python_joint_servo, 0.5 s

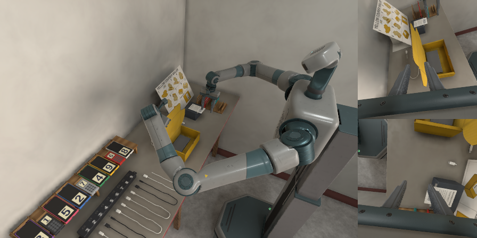R joints 68 52 -76 108 74 -89 -32, 578 -300 144, 3 0 -100, 100 -6 3, 60. L joints 65 36 -48 87 94 -79 -55, 706 122 309, 12 -68 -73, -98 4 -20, 40. Torso joints 844. Base. Camera 253 928 1096, 31 -70 -64, -91 -42 2
right.servo_j([1.190, 0.902, -1.328, 1.884, 1.300, -1.562, -0.559])
right.gripper.move(0.060)
left.servo_j([1.135, 0.628, -0.844, 1.526, 1.640, -1.380, -0.959])
left.gripper.move(0.040)
torso.move(0.844)
base.move(0.000, 0.000, 0.000)

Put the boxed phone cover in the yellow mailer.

right.servo_j([1.149, 1.105, -1.290, 1.729, 1.360, -1.486, -0.915])
